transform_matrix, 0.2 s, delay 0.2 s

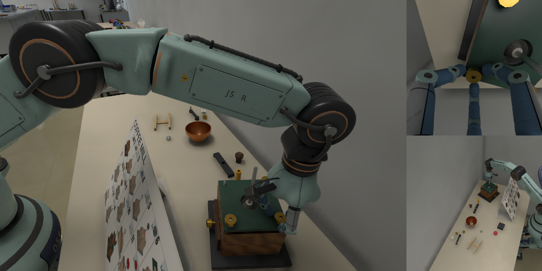R 567 -273 904, 0 0 -100, 51 86 0, 31, tips 0 -24 146, 20 12 146, -20 11 146. Base. Camera 316 -458 1303, 30 76 -57, 93 -37 -1
matrix: -0.857 0.515 0.003 0.567 0.515 0.857 0.001 -0.273 -0.002 0.002 -1.000 0.904; gripper: 0.031; thumb: 0.000 -0.024 0.146; index: 0.020 0.012 0.146; middle: -0.020 0.011 0.146
base: 0.000 0.000 0.000

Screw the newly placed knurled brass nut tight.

matrix: -0.938 -0.347 0.001 0.566 -0.347 0.938 0.004 -0.273 -0.002 0.003 -1.000 0.903; gripper: 0.029; thumb: 0.000 -0.022 0.146; index: 0.018 0.011 0.146; middle: -0.018 0.010 0.146
base: 0.000 0.000 -0.001
